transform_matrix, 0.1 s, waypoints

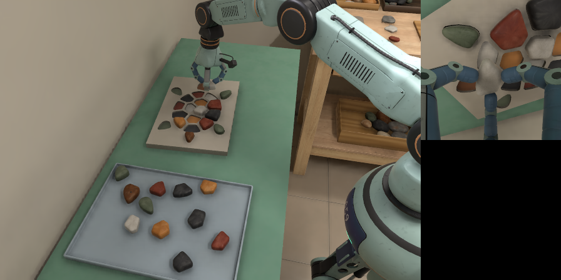R 515 -466 68, 6 3 -100, 85 52 7, 33, tips 0 -26 133, 21 11 132, -21 12 132. Base. Camera 388 532 765, 9 -72 -69, -99 -11 -1
matrix: -0.519 0.852 0.063 0.515 0.855 0.519 0.028 -0.466 -0.009 0.068 -0.998 0.068; gripper: 0.033; thumb: 0.000 -0.026 0.133; index: 0.021 0.011 0.132; middle: -0.021 0.012 0.132
base: 0.000 0.000 0.000

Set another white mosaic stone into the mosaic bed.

matrix: -0.519 0.852 0.063 0.509 0.855 0.518 0.028 -0.463 -0.008 0.068 -0.998 0.036; gripper: 0.018; thumb: 0.000 -0.021 0.130; index: 0.015 0.007 0.128; middle: -0.014 0.007 0.128
base: 0.000 -0.001 0.000
